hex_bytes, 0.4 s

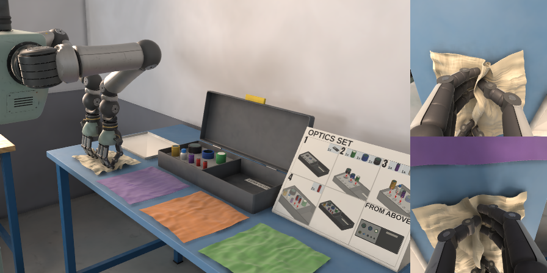R -365 629 1602, -1 100 -1, -76 -2 -65, 0, tips 0 -5 143, 23 6 145, 0 13 147, -23 7 145. L -458 629 1715, 0 100 -1, 76 0 65, 0, tips 0 7 143, 23 -6 145, 0 -11 146, -23 -5 145. Base. Camera 647, 1 30 95, 100 -2 0

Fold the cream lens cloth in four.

8017B87D27927F17FFEB180073C83180086881F80086B817800865820800800800800800800FFF8007F17FA800800800800800800800800800800800800
